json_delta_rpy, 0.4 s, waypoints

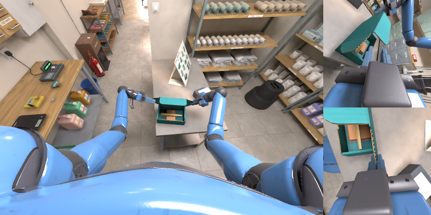R 602 -212 152, 18 57 -80, 98 -3 20, 6. L 561 91 206, -12 -94 -32, -72 -14 68, 26. Base. Camera 100 4 849, 54 3 -84, 6 -100 0

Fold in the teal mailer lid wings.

{"right": {"position": {"x": -0.1, "y": -0.1, "z": -0.3}, "rotation": {"roll": -0.1, "pitch": -0.2, "yaw": 0.0}, "grip": 0.00}, "left": {"position": {"x": 21.3, "y": 21.3, "z": -0.4}, "rotation": {"roll": 21.8, "pitch": -24.8, "yaw": -15.5}}, "base": {"forward": 0.0, "left": -0.1, "turn_left": 0.0}}
